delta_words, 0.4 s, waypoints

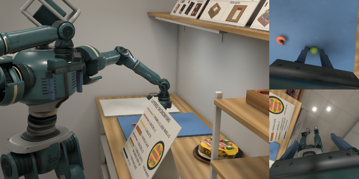R -231 313 1148, 0 100 0, -63 0 -78, 110. L 166 685 1915, 0 100 1, 32 -1 95, 40. Base. Camera 711, 0 25 97, 100 0 0

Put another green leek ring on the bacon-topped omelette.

R right 0 L down 2 tipaway 0 close 4 B500500500
